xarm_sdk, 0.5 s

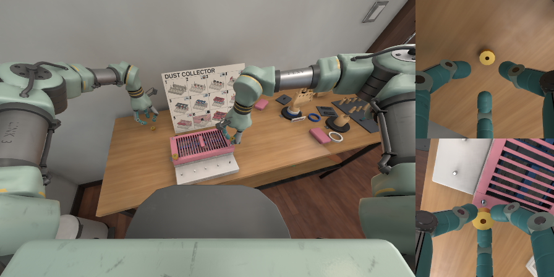R 454 -100 138, -3 8 -100, 100 9 -2, 18, tips 0 -18 146, 13 8 145, -16 9 146. L 626 309 79, 0 0 -100, -7 -100 0, 36, tips 0 26 147, 23 -13 147, -23 -13 146. Base. Head 0 52. Camera 103 1 589, 61 0 -79, 0 -100 0
right.set_servo_cartesian([453.9, -100.1, 138.3, -178.6, -4.8, 95.1])
right.set_gripper_position(109)
right.move_thumb(0.0, -17.5, 145.5)
right.move_index(13.2, 7.9, 145.4)
right.move_middle(-16.0, 8.9, 145.7)
left.set_servo_cartesian([626.2, 309.5, 79.4, -179.9, 0.1, -4.3])
left.set_gripper_position(218)
left.move_thumb(0.0, 26.3, 146.7)
left.move_index(22.6, -13.0, 146.7)
left.move_middle(-22.7, -13.2, 146.4)
base.move(0.0, 0.0, 0.0)
head.move(0.0, 51.9)

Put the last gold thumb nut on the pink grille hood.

right.set_servo_cartesian([453.7, -97.8, 138.7, -178.6, -4.7, 95.2])
right.set_gripper_position(19)
right.move_thumb(0.0, -6.7, 140.4)
right.move_index(-0.5, 1.4, 138.4)
right.move_middle(-1.4, 0.4, 137.3)
left.set_servo_cartesian([626.1, 311.5, 78.9, -179.9, 0.1, -4.3])
left.set_gripper_position(222)
left.move_index(22.9, -13.1, 146.8)
left.move_middle(-23.5, -13.2, 146.4)
base.move(-0.1, -0.1, 0.0)
